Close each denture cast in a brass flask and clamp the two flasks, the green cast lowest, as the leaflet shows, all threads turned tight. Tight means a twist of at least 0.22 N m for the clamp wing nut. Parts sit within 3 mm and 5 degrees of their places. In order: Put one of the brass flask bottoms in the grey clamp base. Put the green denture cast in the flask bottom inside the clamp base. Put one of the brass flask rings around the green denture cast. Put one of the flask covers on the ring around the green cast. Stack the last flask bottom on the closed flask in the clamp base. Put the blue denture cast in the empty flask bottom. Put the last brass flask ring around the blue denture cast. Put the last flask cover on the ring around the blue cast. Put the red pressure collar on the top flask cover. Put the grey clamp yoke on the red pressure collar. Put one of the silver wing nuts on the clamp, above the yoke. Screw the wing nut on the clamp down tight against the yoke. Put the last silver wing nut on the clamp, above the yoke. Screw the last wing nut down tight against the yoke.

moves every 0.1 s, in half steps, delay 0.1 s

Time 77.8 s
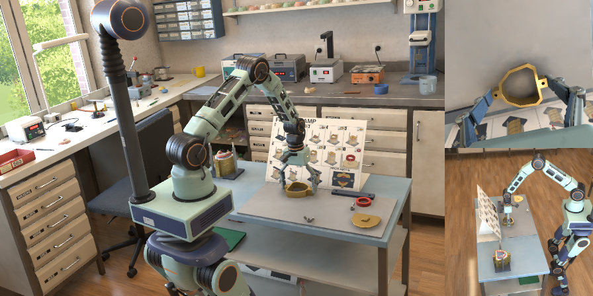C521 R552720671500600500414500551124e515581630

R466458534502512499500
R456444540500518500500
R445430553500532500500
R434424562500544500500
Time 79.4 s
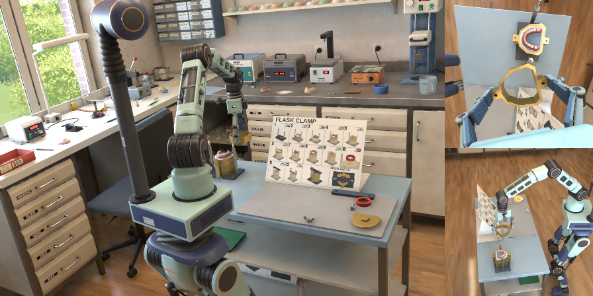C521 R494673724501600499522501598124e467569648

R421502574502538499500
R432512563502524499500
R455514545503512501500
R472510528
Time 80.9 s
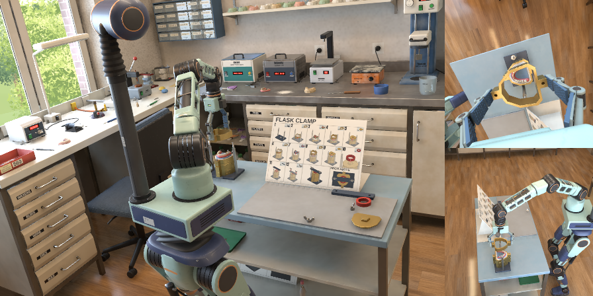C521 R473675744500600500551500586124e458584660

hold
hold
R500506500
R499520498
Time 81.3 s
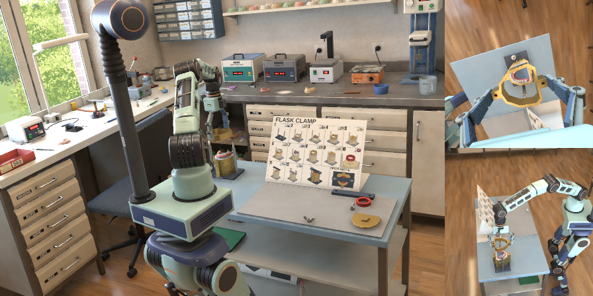C521 R473675744500600500551500586124e457583660

R499544498500498500500
R499560498
R499568498
R500562500
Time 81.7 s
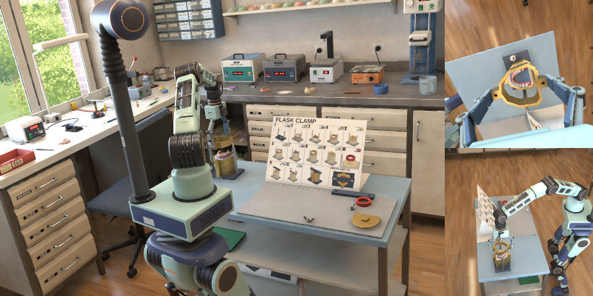C521 R473686744500600499550501587124e457587662

R500542500
R501528497
R499518498
R499516498
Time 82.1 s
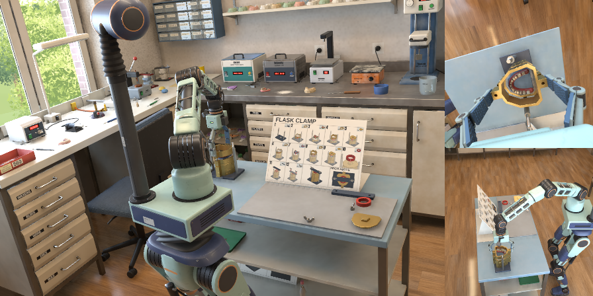C521 R473696744500600499550500587124e457591664

R500514500
R499512498
R499504498
hold
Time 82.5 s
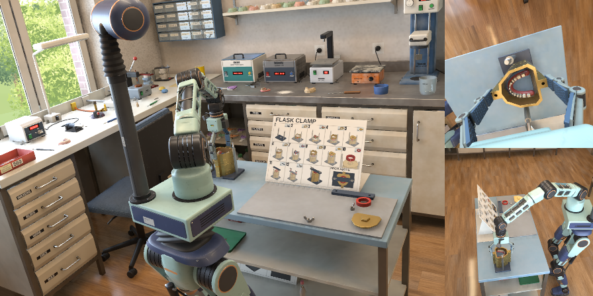C521 R473699744500600500550500587124e458593665

hold
R499504498500500500511
hold
hold
hold
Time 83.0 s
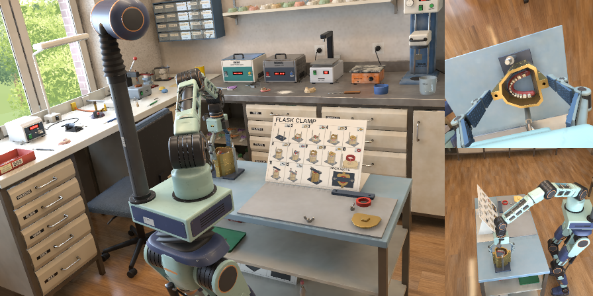C521 R473699744500600500550500587135e458593665

hold
hold
R500484500
R500464500
R504434495
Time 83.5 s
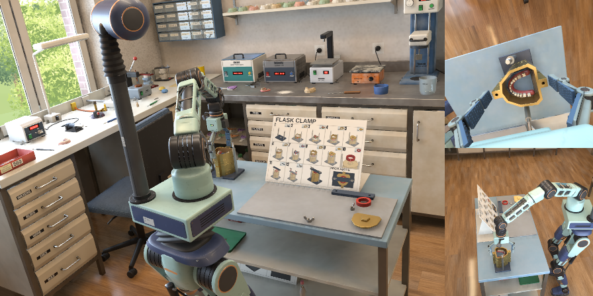C521 R473697744500600500550500587135e457592665

R510410489
R525400471
R542408452500500500460
R562442431500502500460
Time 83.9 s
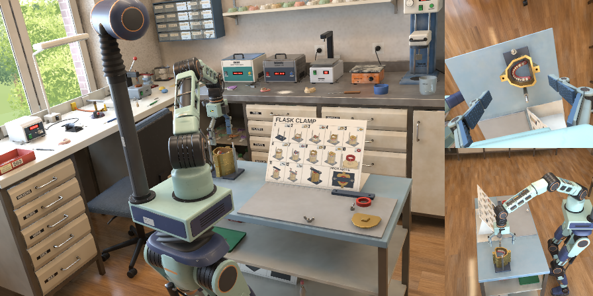C521 R476678739500600500550500587135e458582659

R574474417498502501460
R583504408498500501460
R583522405498500501460
R584532402498502501460e541466460
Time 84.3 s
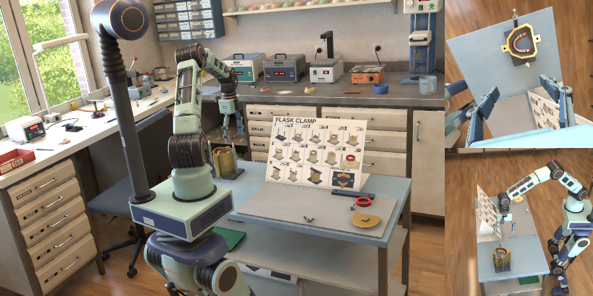C521 R493674721500600501550500586096e463568647

R583530405500502500460e542474461
R584530407499500498468e538480466
R585528404
R585528404
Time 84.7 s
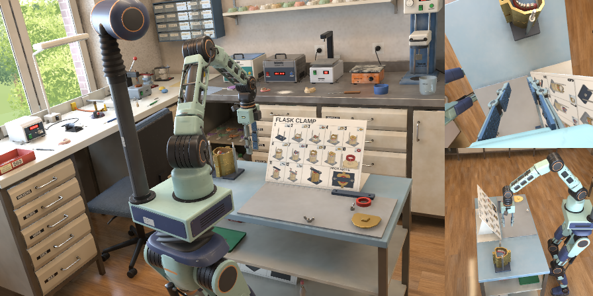C521 R511681700500600501551499586042e472561639

R587528403498502501500
R585526404
R583526405
R585528404
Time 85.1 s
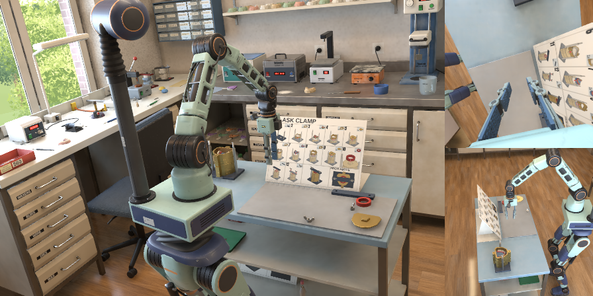C521 R530687679499600500552500586042e482560632

R586528406
R586526406499502498500
R584524407
R583524405
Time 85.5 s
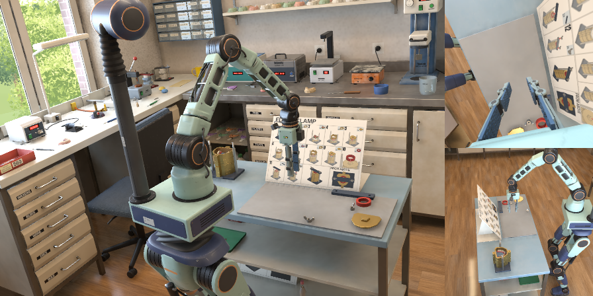C521 R549693658500600500552500585042e493561627

R587526403
R586526406
R583526405500502500500
R583526405
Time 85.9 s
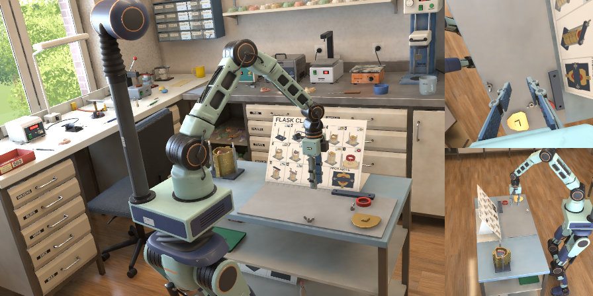C521 R567698637500600500552500585042e506565620

R585524404
R584524407
R582524410
R572522421
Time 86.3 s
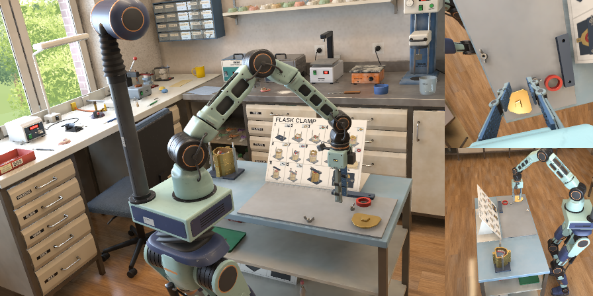C521 R586704616499600500553500585042e520574611

R562518431
R548514447
R536510458
R519504477
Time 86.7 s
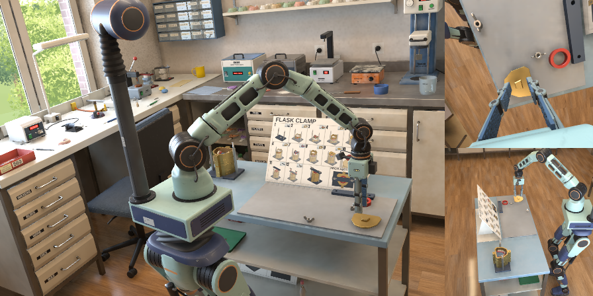C521 R598708602499600500553500585042e529582603

hold
R501500502
hold
hold
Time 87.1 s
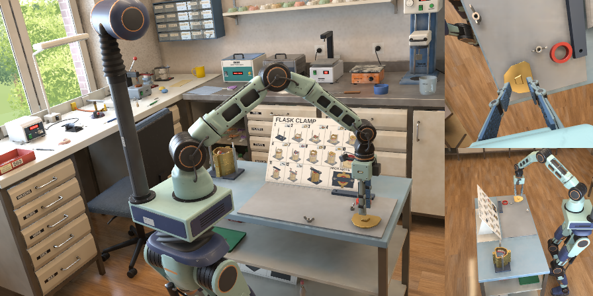C521 R600708600500600500553500585042e531584601

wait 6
R498508501
R498518501
R500532500500498500500
R502538499
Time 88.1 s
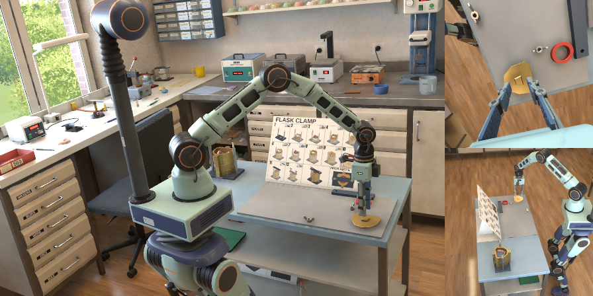C521 R600710601500600500553500585042e531585601

R500532500
R500522500
hold
R500504500
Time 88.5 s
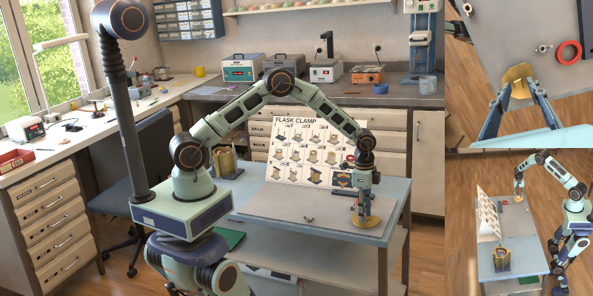C521 R600716601500600500552500585042e533589602

hold
hold
R500500500500500500470
hold
hold
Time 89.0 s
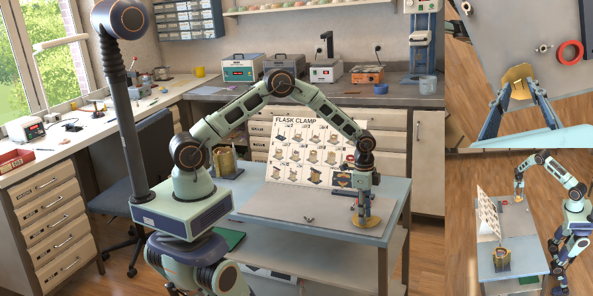C521 R600717601500600500552500585041e534589601

hold
hold
hold
hold
